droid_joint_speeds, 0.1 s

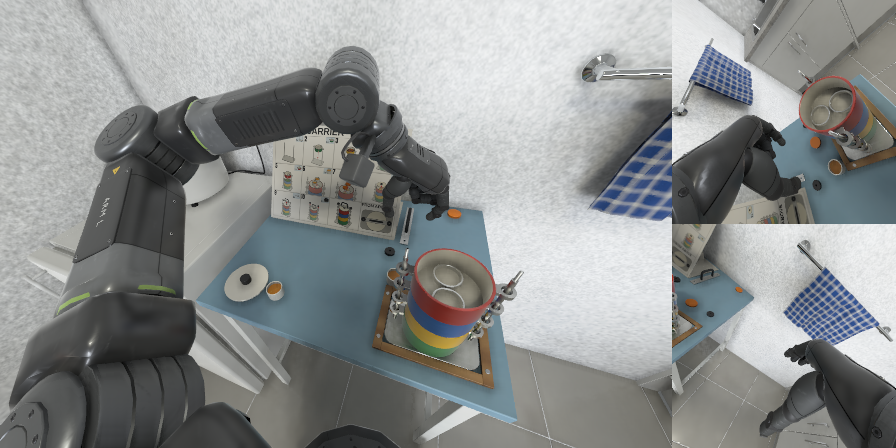R joints 124 79 -69 115 -80 94 -155, 394 -341 1102, 0 0 -100, 97 26 0, 96, tips 15 -12 123, 21 106 124, 4 106 125, -13 107 122, -28 104 102. L joints 126 51 -92 116 102 -65 -3, 454 127 1027, 19 14 -97, -41 91 5, 35, tips 15 -12 125, 15 -81 125, 6 -44 74, -10 -40 66, -21 -39 60. Torso joints 192. Base. Head 34 35. Camera 141 49 1283, 59 46 -66, 55 -83 -8

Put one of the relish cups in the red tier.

[0.00, 0.00, 0.00, 0.00, 0.00, 0.00, 0.00, 0.00, 0.000, 0.000, 0.000, 0.000, 0.000, 0.000, 0.000, 0.000, 0.000, 0.000, 0.000, 0.000, 0.000, 0.000, 0.000, -0.36, 0.12, -0.32, 0.23, -0.40, 0.46, -0.16, 0.63, 0.000, 0.000, 0.000, 0.000, 0.000, 0.000, 0.000, 0.000, 0.000, 0.000, 0.000, 0.000, 0.000, 0.000, 0.000, -0.001, 0.000, 0.000, 0.00, 0.00, 0.00]
